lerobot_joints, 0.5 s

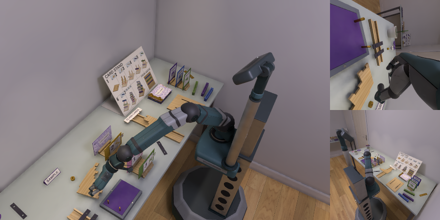R joints -61 48 66 15 -52, 452 670 86, 61 11 -79, -18 98 0, 32, tips 16 15 108, 16 79 109, 6 43 74. Torso joints 484. Base. Camera -120 1147 1279, 32 -65 -69, -87 -50 7
{"j1.pos": -60.9, "j2.pos": 47.5, "j3.pos": 66.4, "j4.pos": 15.1, "j5.pos": -52.3, "grip.pos": 33, "thumb_x.pos": 15.5, "thumb_y.pos": 14.6, "thumb_z.pos": 108.4, "index_x.pos": 15.5, "index_y.pos": 79.1, "index_z.pos": 109.2, "middle_x.pos": 6.4, "middle_y.pos": 43.4, "middle_z.pos": 74.2, "t1.pos": 484.2, "forward.pos": 0.0, "left.pos": 0.0, "turn_left.pos": 0.0}

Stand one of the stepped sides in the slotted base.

{"j1.pos": -60.8, "j2.pos": 49.6, "j3.pos": 67.5, "j4.pos": 11.8, "j5.pos": -52.4, "grip.pos": 33, "thumb_x.pos": 14.7, "thumb_y.pos": 14.6, "thumb_z.pos": 108.7, "index_x.pos": 15.1, "index_y.pos": 79.7, "index_z.pos": 109.2, "middle_x.pos": 6.4, "middle_y.pos": 43.4, "middle_z.pos": 74.7, "t1.pos": 484.2, "forward.pos": 0.0, "left.pos": 0.0, "turn_left.pos": 0.0}
